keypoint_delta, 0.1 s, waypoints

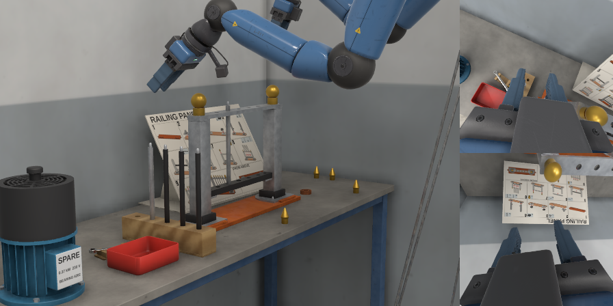R 127 11 2026, -35 92 15, -39 0 -92, 56. L -166 107 1589, -66 70 26, 37 0 93, 36. Base. Camera 483, 0 17 99, 100 1 0

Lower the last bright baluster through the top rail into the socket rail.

R500500500501502499502502499 L500550490 B500500500
